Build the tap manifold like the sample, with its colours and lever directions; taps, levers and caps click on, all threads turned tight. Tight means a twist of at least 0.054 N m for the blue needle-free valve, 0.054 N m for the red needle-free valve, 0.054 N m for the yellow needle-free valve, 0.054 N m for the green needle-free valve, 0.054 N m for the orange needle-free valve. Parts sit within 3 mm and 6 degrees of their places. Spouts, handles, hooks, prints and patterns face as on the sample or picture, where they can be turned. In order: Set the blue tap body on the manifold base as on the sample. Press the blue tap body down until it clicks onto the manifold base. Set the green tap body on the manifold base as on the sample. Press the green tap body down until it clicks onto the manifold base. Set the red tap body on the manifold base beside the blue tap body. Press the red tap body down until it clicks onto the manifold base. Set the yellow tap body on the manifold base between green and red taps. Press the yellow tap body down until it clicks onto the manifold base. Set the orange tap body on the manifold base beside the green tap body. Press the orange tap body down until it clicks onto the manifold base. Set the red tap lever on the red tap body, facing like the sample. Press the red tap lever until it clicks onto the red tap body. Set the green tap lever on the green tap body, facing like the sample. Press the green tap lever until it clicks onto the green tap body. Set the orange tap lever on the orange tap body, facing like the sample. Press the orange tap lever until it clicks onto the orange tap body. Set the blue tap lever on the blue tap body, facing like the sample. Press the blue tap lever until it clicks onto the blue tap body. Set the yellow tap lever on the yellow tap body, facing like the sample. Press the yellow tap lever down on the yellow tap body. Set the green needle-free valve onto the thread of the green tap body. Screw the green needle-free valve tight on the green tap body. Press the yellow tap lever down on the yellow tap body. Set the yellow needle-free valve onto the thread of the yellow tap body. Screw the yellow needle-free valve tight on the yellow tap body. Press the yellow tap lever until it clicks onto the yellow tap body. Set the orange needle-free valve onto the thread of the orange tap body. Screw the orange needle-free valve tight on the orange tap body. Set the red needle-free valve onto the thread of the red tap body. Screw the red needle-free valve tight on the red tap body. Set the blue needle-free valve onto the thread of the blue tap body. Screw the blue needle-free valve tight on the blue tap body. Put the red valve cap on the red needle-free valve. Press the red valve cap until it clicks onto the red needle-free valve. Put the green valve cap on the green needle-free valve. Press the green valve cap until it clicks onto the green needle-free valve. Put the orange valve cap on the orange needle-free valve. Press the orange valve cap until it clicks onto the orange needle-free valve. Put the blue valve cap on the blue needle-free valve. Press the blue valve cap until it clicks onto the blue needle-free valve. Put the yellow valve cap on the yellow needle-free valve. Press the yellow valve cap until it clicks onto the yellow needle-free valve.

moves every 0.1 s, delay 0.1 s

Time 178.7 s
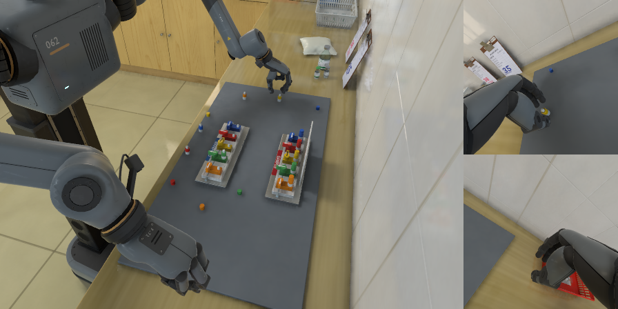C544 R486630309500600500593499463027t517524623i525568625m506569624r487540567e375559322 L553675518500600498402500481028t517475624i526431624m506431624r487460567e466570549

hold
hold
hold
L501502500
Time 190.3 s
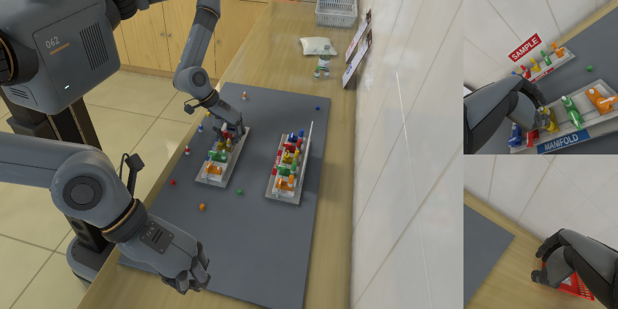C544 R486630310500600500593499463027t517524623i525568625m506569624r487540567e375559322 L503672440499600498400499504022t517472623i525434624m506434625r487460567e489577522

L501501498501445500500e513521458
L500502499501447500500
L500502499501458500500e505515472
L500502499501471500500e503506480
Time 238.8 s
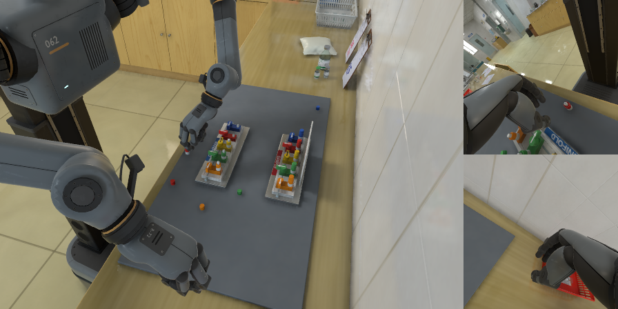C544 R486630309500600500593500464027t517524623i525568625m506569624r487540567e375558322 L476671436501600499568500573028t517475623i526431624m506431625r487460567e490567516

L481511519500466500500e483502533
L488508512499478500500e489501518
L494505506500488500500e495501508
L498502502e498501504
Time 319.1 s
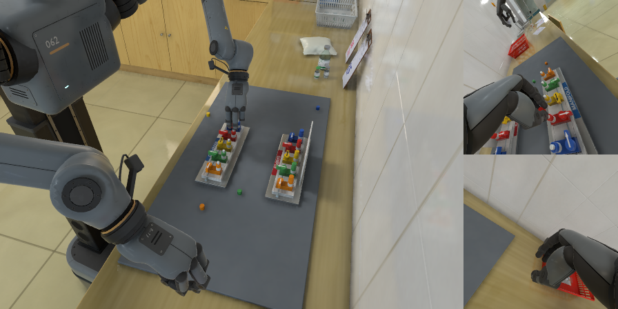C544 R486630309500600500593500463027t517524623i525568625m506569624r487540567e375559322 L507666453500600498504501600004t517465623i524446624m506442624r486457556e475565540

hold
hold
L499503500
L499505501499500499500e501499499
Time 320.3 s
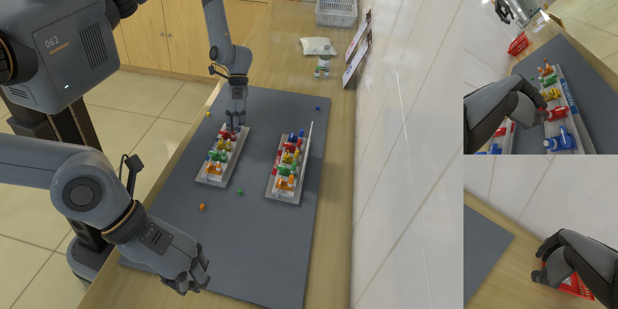C544 R486630309500600500593500463027t517524623i525568625m506569624r487540567e375559322 L507670454501600498504502600004t517465623i524446624m506442624r486457556e476566538

hold
Lt500495499i500502499m500503499
Lt501500500i500499500m500501500
Lt500501500m500499500
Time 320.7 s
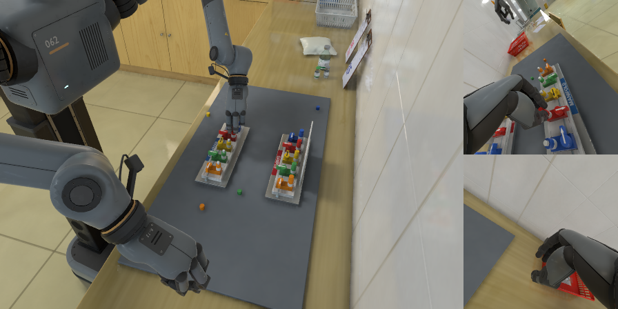C544 R486630309500600500593499463027t517524623i525568625m506569624r487540567e375559322 L507670454501600498504502600004t517465623i524446624m506442624r486457556e476566538

Lt500501500i500498500m500498500
Lt500502500i500498500m500497500
Lt500503500i500497500m500497500
Lm500497500
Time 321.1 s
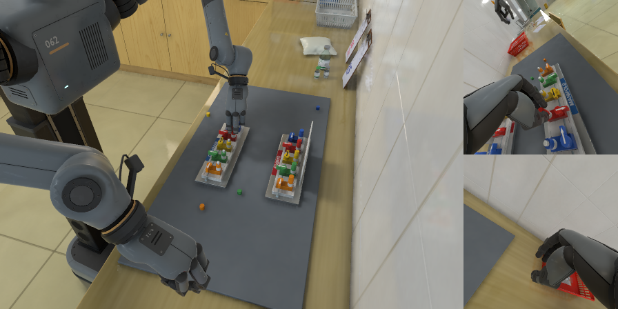C544 R486630309500600500593500463027t517524623i525568625m506569624r487540567e375559322 L507671453501600498504502600009t517467623i524444624m506440624r486457556e476566538

Li500495500r500501503
Lt499500500i500495500r500502506
R500500501 Lr500503507
L500498501r500501506
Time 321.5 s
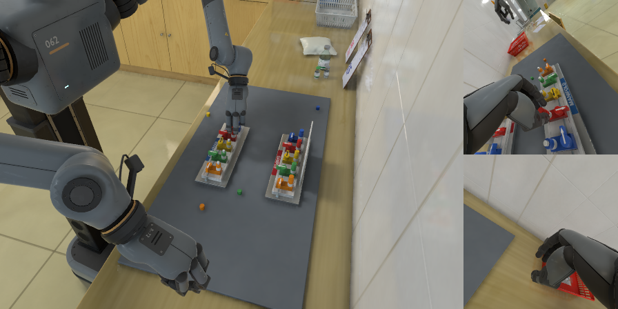C544 R486630309500600500593500463027t517524623i525568625m506569624r487540567e375559322 L507671453501600498504502600015t517470623i525439624m506437624r487458559e476566538

L500495501r500500504
R500500500 L501492500r500500503
L503490500
L505492501501500500500
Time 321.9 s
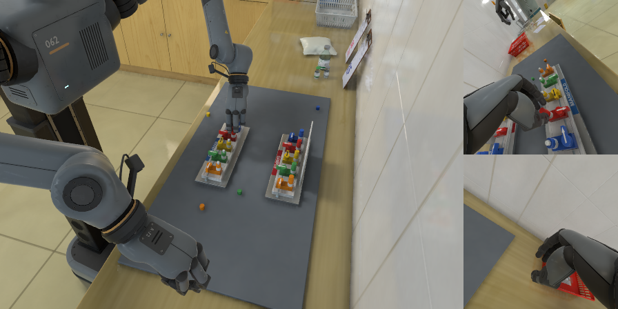C544 R486630310500600500593500463027t517524623i525568625m506569624r487540567e375559322 L507669454501600498504502600015t516469623i525437624m506437624r487459566e475565539

L507495502501499501500
L506497501501499501500
hold
hold
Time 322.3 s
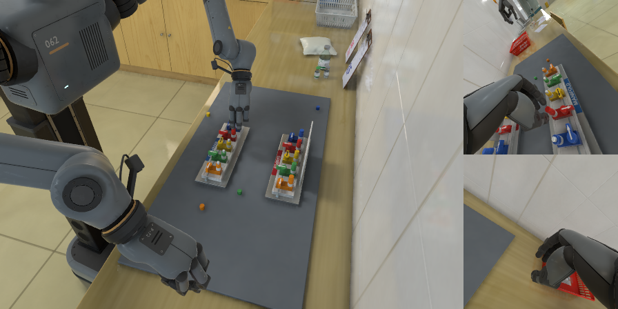C544 R486630310500600500593500463027t517524623i525568625m506569624r487540567e375559322 L509666454500600499503501600015t516469623i525437624m506437624r487460566e475565539

hold
Lt500496500i500504500m500505500
hold
Lt500496500i500505500m500505500
Lt500496500i500505500m500505500
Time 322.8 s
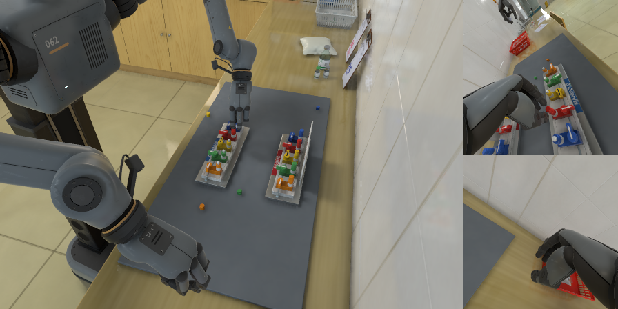C544 R486630310500600500593500463027t517524623i525568625m506569624r487540567e375559322 L509666454500600499503501600010t516467623i525440625m506441625r487460566e475565539

Lt500496500i500505500m500505500
Lt500496500i500505500m500505500
Lt500496500i500505500m500504500
Lt500496500
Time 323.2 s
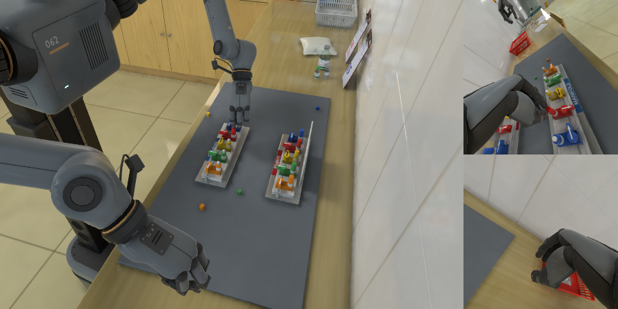C544 R486630310500600500593500463027t517524623i525568625m506569624r487540567e375559322 L509666454500600499503501600000t516462623i524445625m506447625r487460566e475565539

L500501500t501499500i500501500
L500503500t501495499i500504499m500503499r500500499
L501505501t501491497i500506498m500505498r500500497
L501507501t501489496i499507497m500505497
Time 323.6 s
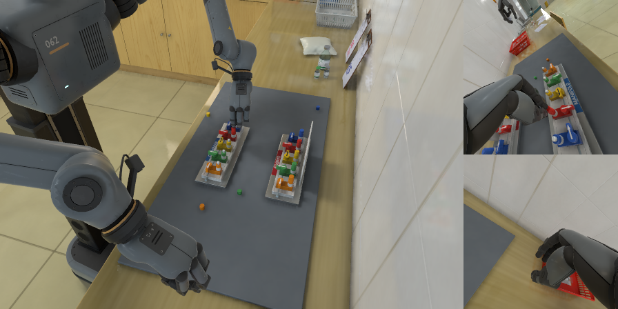C544 R486630310500600500593499463027t517524623i525568625m506569624r487540567e375559322 L509667454500600499503501600000t517460624i524448625m506449625r487460566e475565539

L501509502t501497499i500502499m500501499r500500497
L502512503t501497499r500500497
L503514504
L503515506i500499500r500499498
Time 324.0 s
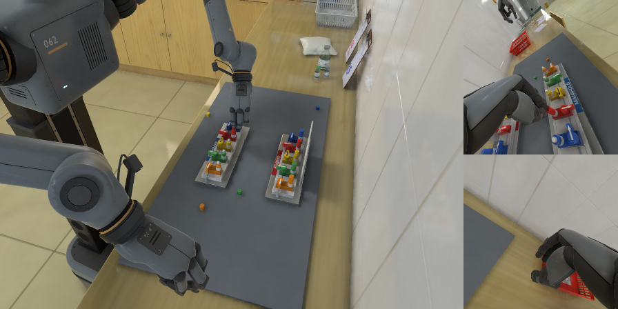C544 R485630309501600500593499463027t517524623i525568625m506569624r487540567e375558322 L510667454501600499503501600000t516460623i524450624m506450624r487460562e476566538

L503516506t501496499
Lr500499500
hold
Lt500497499
hold
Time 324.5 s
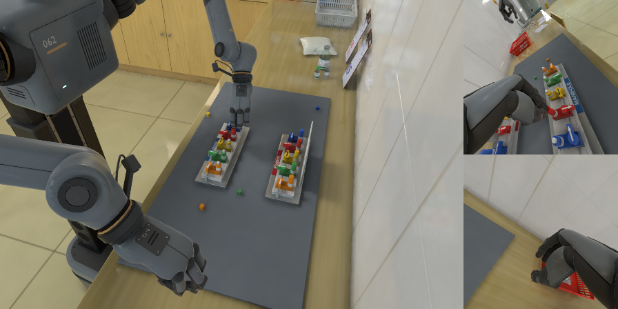C544 R485630309501600500593499463027t517524623i525568625m506569624r487540567e375559322 L510668453500600498503502600000t516461624i524450623m506450624r487459561e476566538

L503513506
L502510506
L501504502t501499499i500497501m500499500r500500501
L500497496501498500500t500506500i501490502m500492501r500501503
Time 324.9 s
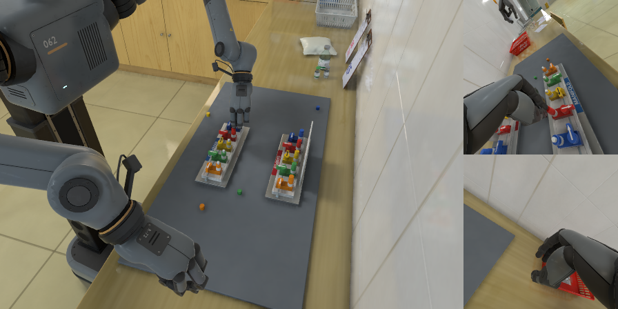C544 R486630309501600500593499463027t517524623i525568625m506569624r487540567e375559322 L510668454500600499503501600000t516460623i524450624m506450624r487459561e476566538

L500493484501495499500t500514500i502483502m500484501r500501505e506489489
L500492468501492499500t500515500i502483500m500483500r500501505e514488479
R498500498 L499496460500490500500m500489500e517498477
L499502460500490500500r500500501e516515483
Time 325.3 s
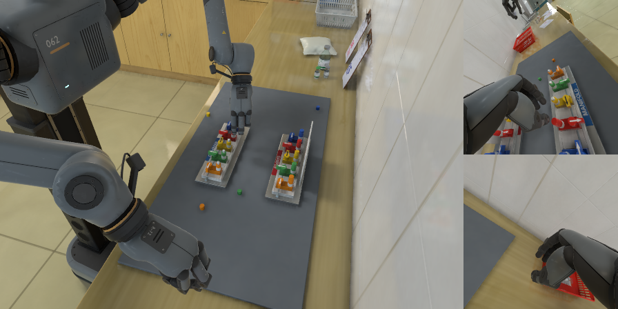C544 R486630310500600500593499464027t517524623i525568625m506569624r487540567e375559322 L510665445500600500494500600023t516473623i525433625m506434624r487460566e479563534

L499506462499490500500t500501500i500499500e514529489
L501509460499488500500
L501512455499487500500t501499500i500501500
L501514451499487499500
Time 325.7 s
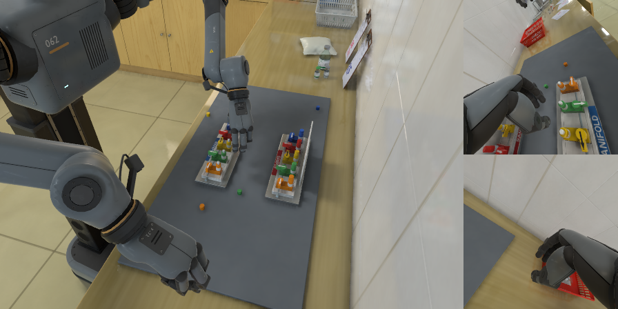C544 R486630310500600500593499463027t517524623i525568625m506569624r487540567e375558322 L510668427499600500478500597028t516476623i526431624m506432624r487460567e486572527

L501516451499486499500
L501518454500487499500
L501519458500488499500e507535466
L501515469499491499500e504526472
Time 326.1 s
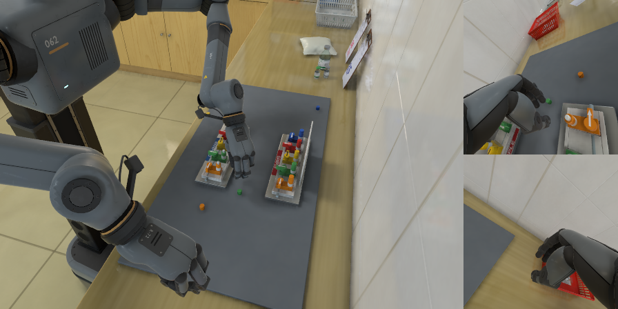C544 R486630309500600500593500463027t517524623i525568625m506569624r487540567e375558322 L510675406500600500460500592027t517475623i526431624m506432624r487460567e492589514

R501500501 L501510481499494499500
L501505492
R500499501 L501502498500498500500
hold
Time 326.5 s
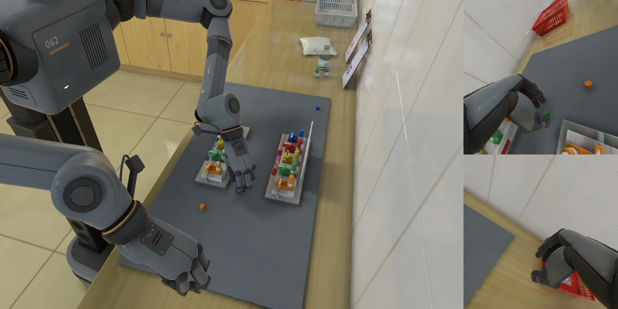C544 R486630309500600500593500463027t517524623i525568625m506569624r487540567e375559322 L510679399500600499453501588027t517475623i526431624m506432624r487460567e493597506

hold
L502504499
L504508498
R499500499 L504512498
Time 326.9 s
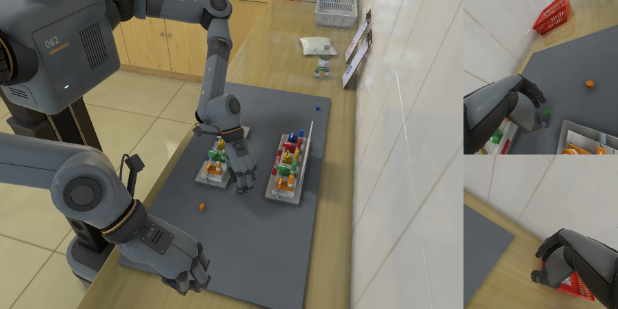C544 R486630310500600500593499463027t517524623i525568625m506569624r487540567e375559322 L510680399500600499452501588027t517475623i526431624m506432624r487460567e493598505

L502514499t500499500i500502500m500502500
L501512500t500497500i500504500m500505500
R500500501 L500508500i500504500
Lt500497500i500504500m500505500
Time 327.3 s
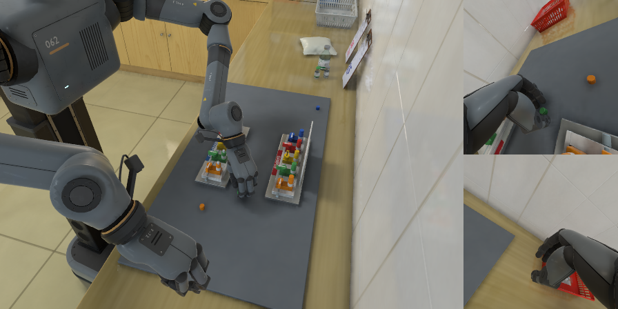C544 R486630309500600500593499463027t517524623i525568625m506569624r487540567e375559322 L512685398500600499452500588022t517473623i525434624m506435624r487460567e492601504

L500501500t500497500i500504500m500505500
Li500504500m500505500
Lt500497500i500504500m500505500
Li500504500m500505500
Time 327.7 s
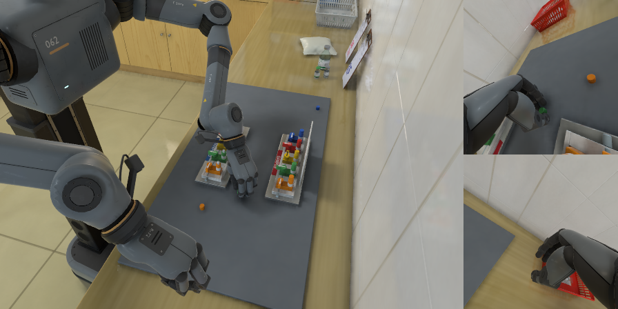C544 R486630309500600500593500463027t517524623i525568625m506569624r487540567e375559322 L512686398500600499452501588014t517470623i525438624m506441625r487460567e492602503

Lt500497500i500504500m500505500
Lt500497501i500505500m500505500
L500498500t500501500i500505500m500500499
L500495500i500505500m500499499
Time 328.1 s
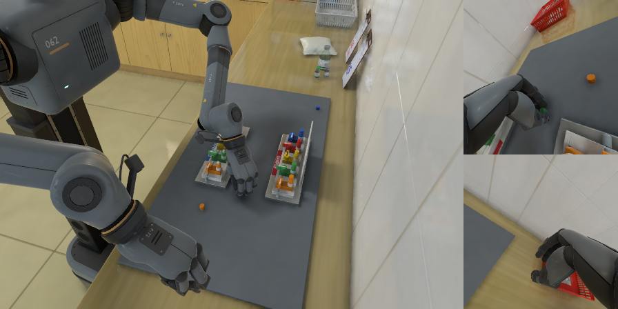C544 R486630309500600500593500463027t517524623i525568625m506569624r487540567e375559322 L512685398500600499452501588008t517469624i524443625m506445625r487460567e492602503

L498489503t500496499i500501500m500502499
L496482509t500491498i500501499m500505499r500500499
L494477517r500500497
L490474527i500502499e497477529
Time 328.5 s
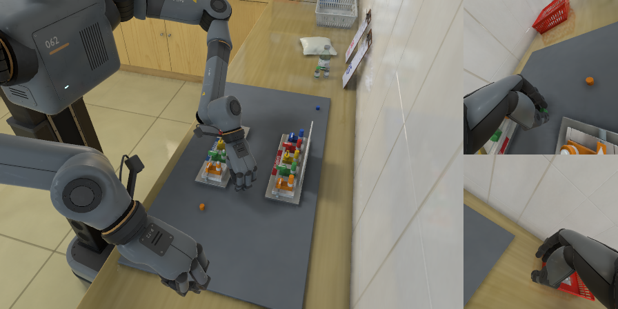C544 R486630309500600500593500463027t517524623i525568625m506569624r487540567e375559322 L510680401500600499452501588006t517468623i524445625m506445625r487460566e492599506

L487475535i500503499m500505498r500500497
L485478539t501492498r500500497
L484481539t501491498i500504498m500506497r500500497
L484484537t501490498r500500497
